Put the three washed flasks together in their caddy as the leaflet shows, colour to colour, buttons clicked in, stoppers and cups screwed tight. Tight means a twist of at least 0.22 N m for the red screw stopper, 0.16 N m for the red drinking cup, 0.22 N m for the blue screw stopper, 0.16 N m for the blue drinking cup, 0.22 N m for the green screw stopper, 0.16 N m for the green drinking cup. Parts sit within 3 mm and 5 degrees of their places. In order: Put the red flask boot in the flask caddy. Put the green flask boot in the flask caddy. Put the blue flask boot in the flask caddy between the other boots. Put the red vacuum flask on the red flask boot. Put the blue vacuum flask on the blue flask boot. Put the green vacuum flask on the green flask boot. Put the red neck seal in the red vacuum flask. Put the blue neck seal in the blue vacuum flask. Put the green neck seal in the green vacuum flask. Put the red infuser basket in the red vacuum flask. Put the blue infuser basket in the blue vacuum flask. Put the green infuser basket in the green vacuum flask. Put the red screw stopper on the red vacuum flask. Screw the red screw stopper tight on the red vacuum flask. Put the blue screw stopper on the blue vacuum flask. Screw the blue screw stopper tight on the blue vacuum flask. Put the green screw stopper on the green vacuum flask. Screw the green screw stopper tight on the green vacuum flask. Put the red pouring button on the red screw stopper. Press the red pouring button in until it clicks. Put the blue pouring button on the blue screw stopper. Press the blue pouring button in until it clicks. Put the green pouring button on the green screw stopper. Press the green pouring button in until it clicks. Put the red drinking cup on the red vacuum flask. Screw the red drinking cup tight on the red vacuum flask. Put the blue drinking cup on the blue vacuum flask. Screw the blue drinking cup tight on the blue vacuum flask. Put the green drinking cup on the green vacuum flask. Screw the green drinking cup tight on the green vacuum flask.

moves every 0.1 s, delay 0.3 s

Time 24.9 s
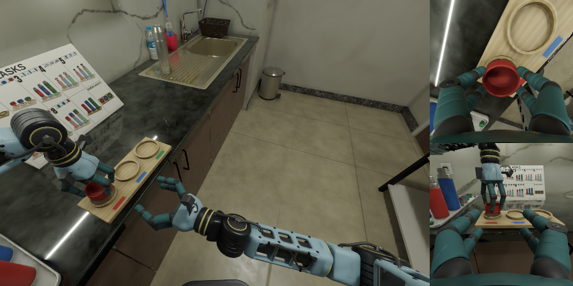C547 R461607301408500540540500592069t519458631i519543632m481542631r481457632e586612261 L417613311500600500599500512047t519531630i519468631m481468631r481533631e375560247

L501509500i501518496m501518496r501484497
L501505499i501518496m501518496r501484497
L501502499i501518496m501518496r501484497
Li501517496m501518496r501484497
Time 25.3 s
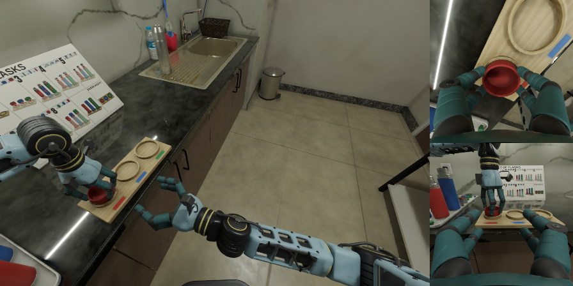C547 R461607301408500540540500592069t519458631i519543632m481542631r481457632e586612261 L417617311500600500599500511047t519531630i519468631m481468631r481533631e375560247

Li502517496m502518496r502484497
Li502517496m502518496r502484497
Li502517497m502518496r502484497
Li502517497m502518496r502484497
Li502517497m502518496r502484497e499493501
Li502517496m502518496r502484496
Li502517496m502518496r502484496e499489502
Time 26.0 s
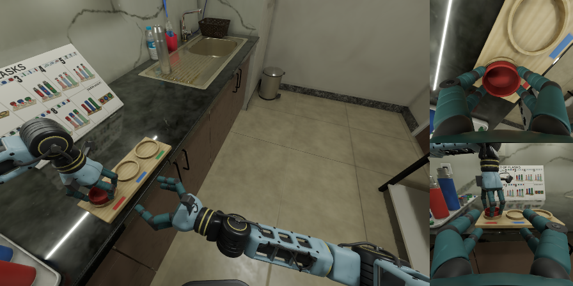C547 R461607302408500540540500592069t519458631i519543632m481542631r481457632e586612261 L417618311500600500599500511047t519531630i519468631m481468631r481533631e375560247

Li502517496m502517496r502484496
Re500500500 Li502517496m502518496r502484497e500489502
Li502517496m502517496r502484497
Re500501501 Li502517496m502517496r502484497e500489502
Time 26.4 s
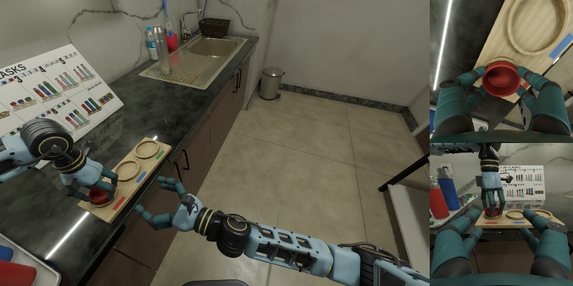C547 R461608302408500540540500592069t519458631i519543632m481542631r481457632e586612261 L417618311500600500599500511047t519531630i519468631m481468631r481533631e375558247

Li502517496m502517496r502484497
Re501500501 Li502517496m502517496r502484497e500488502
Li502517496m502517496r502484497
Re500500500 Li502517496m502517496r502484497e501487502
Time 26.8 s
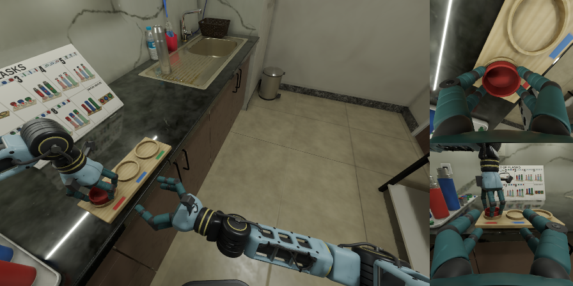C547 R461607302408500540540500592069t519458631i519543632m481542631r481457632e586612261 L417618311500600500599500511047t519531630i519468631m481468631r481533631e375554248

Li502517496m502517496r502484497e502487503
Li502517496m502517496r502484497
Lt499490498i502517496m502517496r502484497e501492501
Li502517496m502517496r502484497
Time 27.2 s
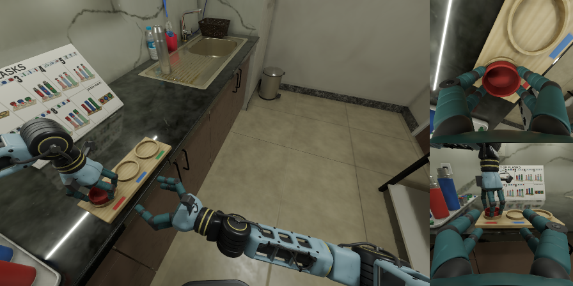C547 R461607302408500540540500592069t519458631i519543632m481542631r481457632e586612261 L417618311500600500599500511047t519531630i519468631m481468631r481533631e375550248

Li502517496m502517496r502484497
Li502517496m502517496r502484497
Li502517496m502517496r502484497
Lt499490499i502516497m502516497r502485498
